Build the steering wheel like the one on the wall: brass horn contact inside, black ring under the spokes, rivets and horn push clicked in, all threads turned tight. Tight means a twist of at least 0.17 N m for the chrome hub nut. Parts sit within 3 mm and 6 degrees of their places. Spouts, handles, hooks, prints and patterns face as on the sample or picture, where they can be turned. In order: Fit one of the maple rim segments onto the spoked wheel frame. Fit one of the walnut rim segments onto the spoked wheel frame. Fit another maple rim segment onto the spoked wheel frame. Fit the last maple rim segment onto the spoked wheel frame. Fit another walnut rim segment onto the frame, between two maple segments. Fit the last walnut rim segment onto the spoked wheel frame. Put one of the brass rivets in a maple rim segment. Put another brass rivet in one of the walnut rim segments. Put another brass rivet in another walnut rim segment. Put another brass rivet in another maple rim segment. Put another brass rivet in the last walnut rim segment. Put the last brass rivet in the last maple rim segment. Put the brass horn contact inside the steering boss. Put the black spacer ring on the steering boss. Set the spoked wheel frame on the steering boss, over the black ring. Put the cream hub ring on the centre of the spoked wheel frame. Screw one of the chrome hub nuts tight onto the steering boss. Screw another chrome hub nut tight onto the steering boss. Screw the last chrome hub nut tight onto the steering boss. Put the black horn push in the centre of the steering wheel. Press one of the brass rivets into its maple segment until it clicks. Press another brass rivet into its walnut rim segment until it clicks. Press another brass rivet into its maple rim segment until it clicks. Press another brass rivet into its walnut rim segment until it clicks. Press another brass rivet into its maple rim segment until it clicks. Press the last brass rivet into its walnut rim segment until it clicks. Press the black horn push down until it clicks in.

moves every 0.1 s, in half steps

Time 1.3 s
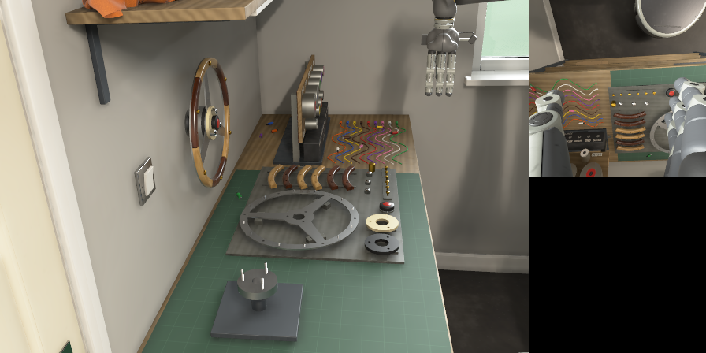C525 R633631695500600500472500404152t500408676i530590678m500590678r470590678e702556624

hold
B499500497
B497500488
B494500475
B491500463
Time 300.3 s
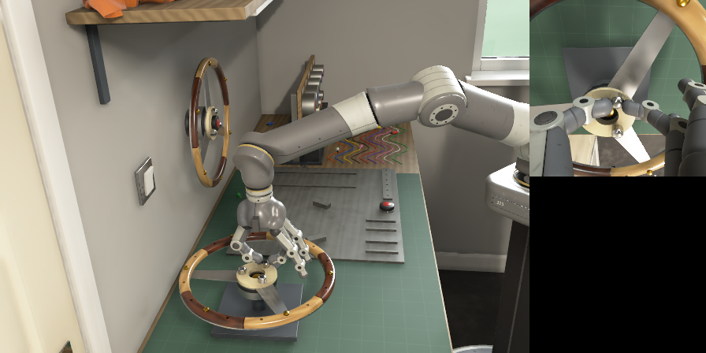C525 R488687529502600500598498481012t500481659i530594676m500516661r470594677e581589528

R502500501501482498500t500499500m500501500
R500500500501474498500t500497500m500503500
R500500500500442500500t500496500m500504500
R499500502500412500500t500495500i500506498m500506500r500506497
R499500502500398500500t500498499i500518491m500504499r500516491
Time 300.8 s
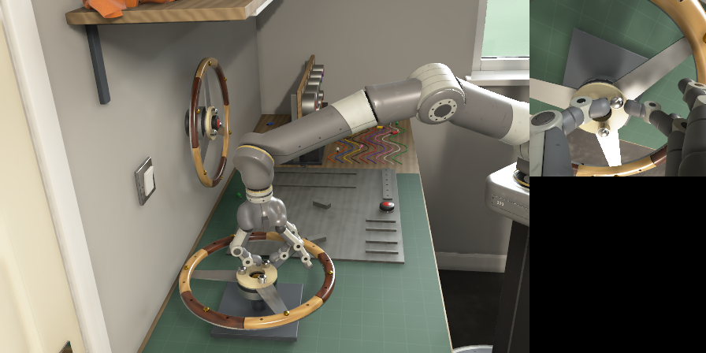C525 R488687530503600501596497527019t500477659i530596675m500519661r470595676e580589531

R499498502500402500500t500500499i500520489m500502499r500520489
R500498500500440500500t500501499i500517489m500500499r500520488
Ri500513490r500515489
R501500498i500510492r500509492
R501500498r500506495
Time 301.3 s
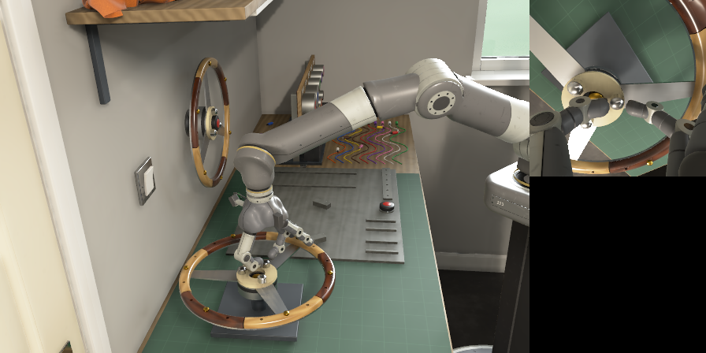C525 R487687530502600502573497568021t500477658i530621660m500521660r470621660e580587533

R500500500500494500500
R500500500500464500500i500501499
R500500500500434500500
R499500502500420500500
R499500502500418500500e496490527
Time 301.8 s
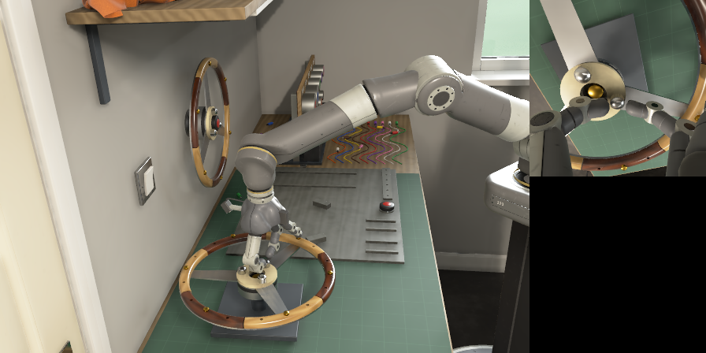C525 R487687530500600503538497592021t500477658i530624657m500521660r470625657e580585536

R500500500500418500500
R500498500500424500500
R500498500500454500500
R500500500500486500500
hold
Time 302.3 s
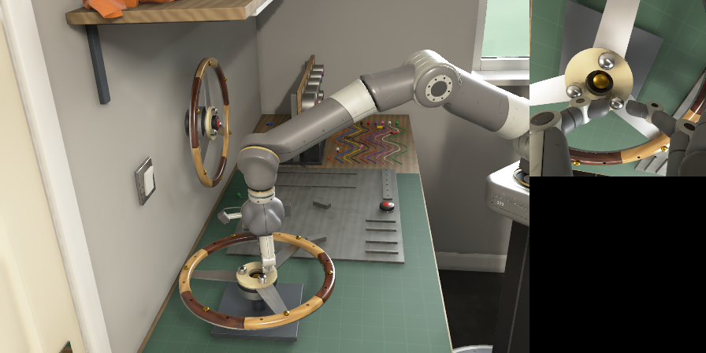C525 R487687530499600503486497599021t500477658i530624657m500521660r470624657e580584540

hold
Rt500504500m500496500
Rt500505500m500495500
Rt500505500m500495500
Rt500504500m500495500
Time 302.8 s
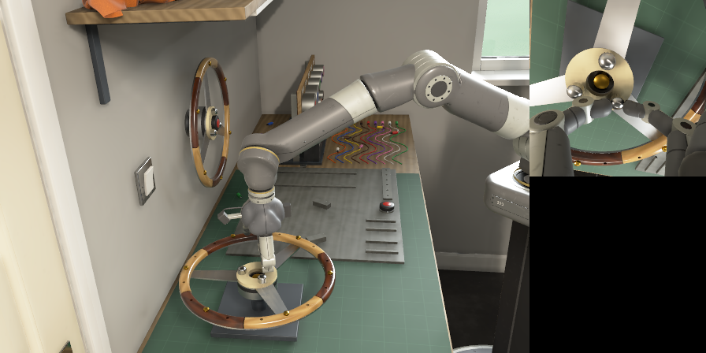C525 R487687530499600503487497599013t500481659i530624657m500517661r470624657e580584540

Rt500499500m500498500
Rt500506496i500497502m500488493r500498501
Rt500513491i500493506m500477485r500495504
Rt500519487i500493506m500470478r500493506
Ri500492506r500492506
Rt500521487i500492506m500468477r500492506
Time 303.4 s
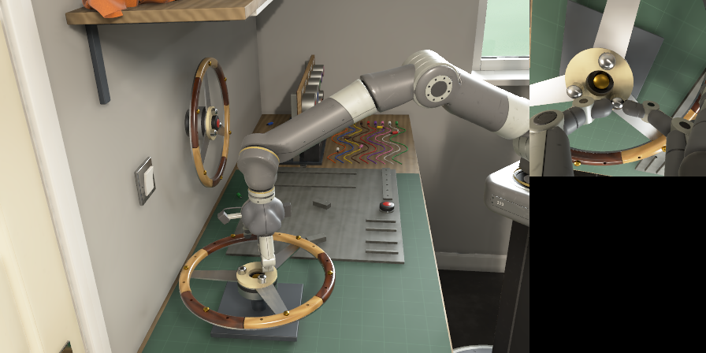C525 R487687530499600503487497599013t500481658i530617664m500516661r470618663e580584540

Ri500492506r500492506
Ri500492505r500492505
Ri500492505r500492505
R500500500501504498500i500492505r500492505
R500500500500526500500i500492504r500492505
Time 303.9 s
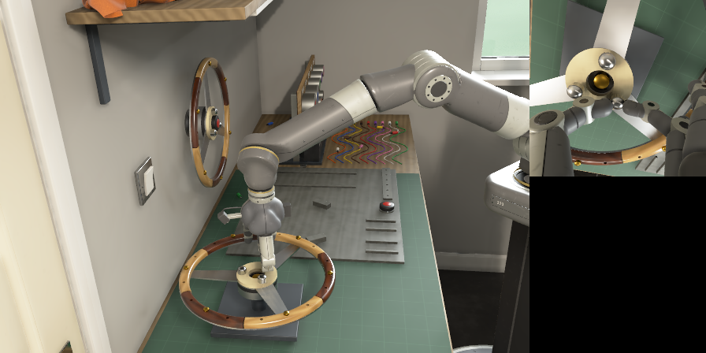C525 R487687530499600503488497599012t500481659i530605672m500517661r470605671e580584540

R502500501500550500500
R502500501500562500500
R500500500500564500500i500495502
R500500500500562500500
R502500501502562501500
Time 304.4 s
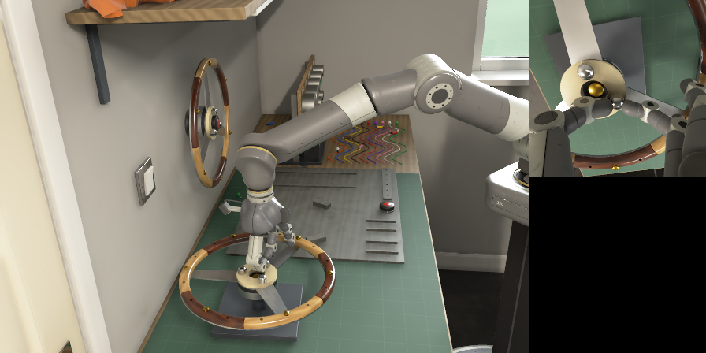C525 R487687530501600502541498591011t500481659i530596676m500516661r470599675e580586537

R500500500502562501500
R500500500500564500500
R500500500500564500500
R502502501500562500500
R503500499500562500500
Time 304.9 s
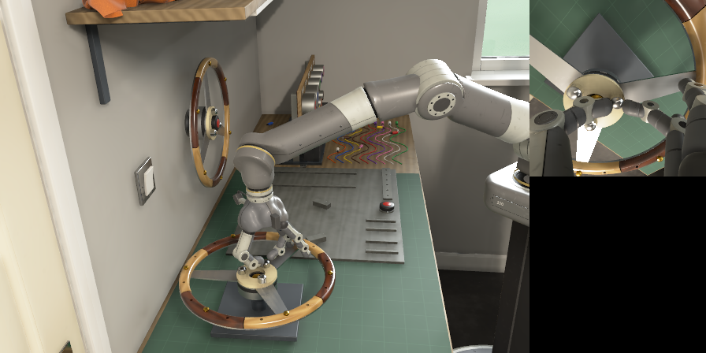C525 R488687530502600501585498552012t500481659i530595676m500516661r470599675e580587532

R500500500500564500500
R500500500500564500500
R501500498500562500500e499506493
R500500500501562498500
R502502501500558500500
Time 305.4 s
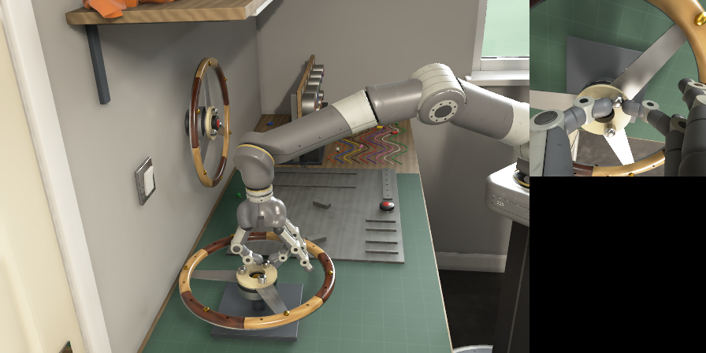C525 R488686529503600500600497495012t500480660i530595676m500516661r470599675e580589530

R500502500500536500500
hold
hold
R500498500500500500500t500516489m500475483
R500496500t500506497m500490496
Rt500499500m500501500
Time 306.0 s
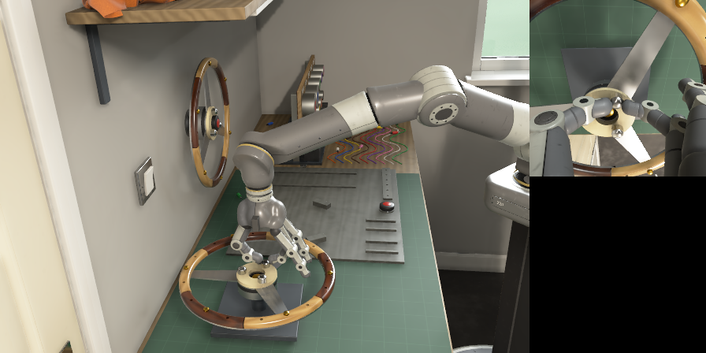C525 R488686529502600499598498479012t500480660i530595676m500515661r470599675e581589529

Rt500498500m500502500
Rt500496500m500504500
Rt500494500i500504498m500506500r500503498
Rt500496499i500515492m500505499r500514491
Rt500499499i500520489m500503499r500515490
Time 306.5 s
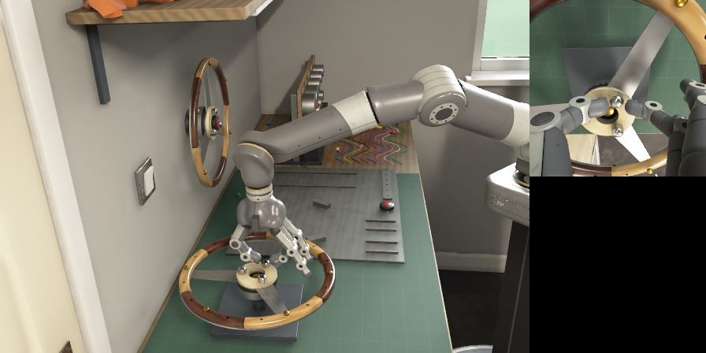C525 R488686529502600499598498479022t500476660i530600674m500521661r470603672e581589529

R502496501t500499498i500519488m500502499r500516489
R504478502t500491499i500515489m500510500r500513490
R509458509t500490499i500510492m500511499r500510492
R533456538500498500500t500491500i500507494
R561464568500496500500m500504500r500503497
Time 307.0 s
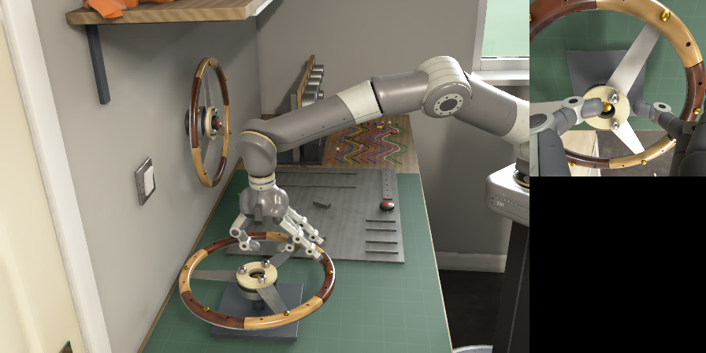C525 R491679533502600499598498480041t500467658i530623659m500531660r470623658e584583529

R576480587500494500500t500498500
R581492591501492498500r500501499
R582500592501492498500
R582502594501494498500e541442539
R583504595501494498500
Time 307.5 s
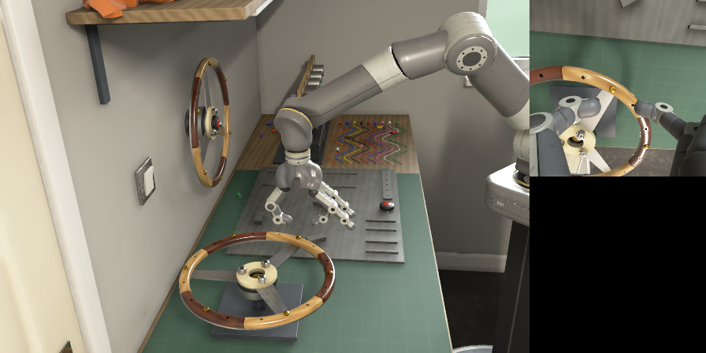C525 R513677558501600499599499486044t500465658i530624657m500533660r470624657e598563538

R582504594501494498500
R581506591501494498500
R582506594503494499500
R582508594502494501500
R582510594500494500500
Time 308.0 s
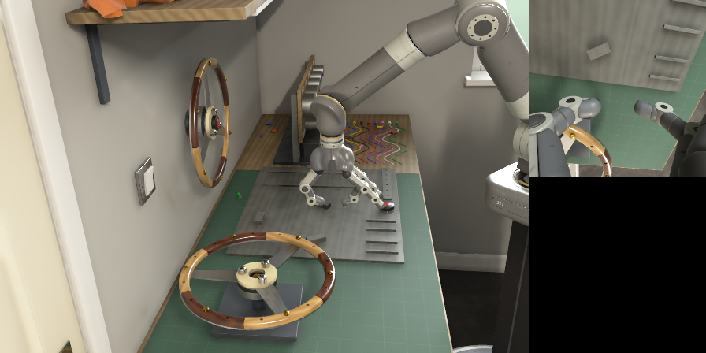C525 R536679584501600500600499493044t500465658i530624657m500533660r470624657e608552549

R582510594501494498500
R580512593501492498500e522482548
R581518591501492498500e516486550
R581520591501494498500e512492545
R579524590500494500500
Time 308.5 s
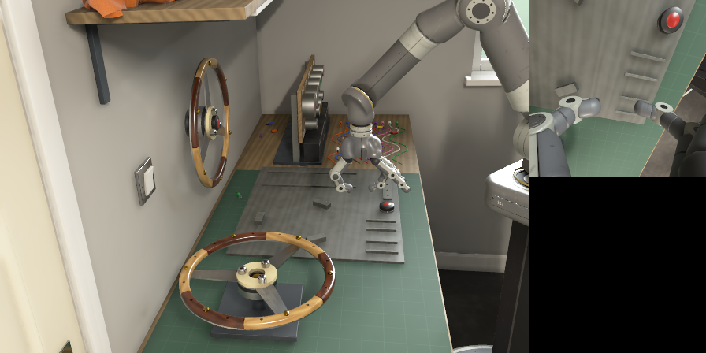C525 R558683610501600500600499500044t500465658i530624657m500533660r470624657e613548562

R579530590500494500500
R577538590503494499500
R572548585503494499500
R565562573500496500500
R552570558500496500500
